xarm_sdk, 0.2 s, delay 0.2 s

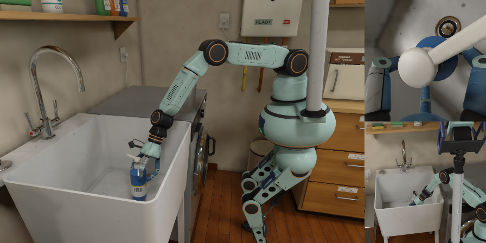R 555 405 699, 22 49 -84, 10 -87 -48, 59, tips 0 -26 145, 53 30 146, -21 13 145. Camera 217 1164 1290, 20 -90 -39, -98 -21 0
arm.set_servo_cartesian([555.1, 405.1, 698.7, -150.3, -14.1, -1.1])
arm.set_gripper_position(352)
arm.move_thumb(0.0, -26.4, 145.1)
arm.move_index(53.0, 29.9, 146.4)
arm.move_middle(-21.1, 13.5, 145.0)

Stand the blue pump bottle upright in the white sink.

arm.set_servo_cartesian([555.4, 405.2, 680.0, -150.4, -14.3, -1.2])
arm.set_gripper_position(260)
arm.move_thumb(1.0, -20.6, 143.1)
arm.move_index(30.4, 16.1, 144.4)
arm.move_middle(-7.9, 14.1, 140.1)
